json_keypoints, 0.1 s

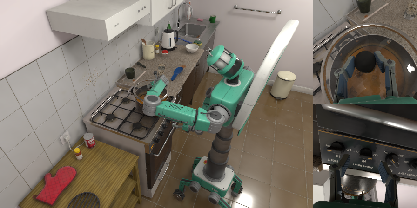R 429 -3 61, 99 17 0, -17 99 0, 65. L 654 25 375, 71 -29 -64, -38 -92 0, 42. Base. Camera -219 1188 1417, 44 -62 -65, -82 -57 -1
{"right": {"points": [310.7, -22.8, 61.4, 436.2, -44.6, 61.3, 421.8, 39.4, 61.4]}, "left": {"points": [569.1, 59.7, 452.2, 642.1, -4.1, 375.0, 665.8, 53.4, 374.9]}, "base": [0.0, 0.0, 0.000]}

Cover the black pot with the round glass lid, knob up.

{"right": {"points": [313.6, -22.0, 61.8, 439.0, -43.7, 61.7, 424.7, 40.3, 61.8]}, "left": {"points": [567.8, 60.0, 452.0, 642.3, 0.7, 374.4, 662.3, 49.2, 374.2]}, "base": [0.0, -0.2, 0.000]}
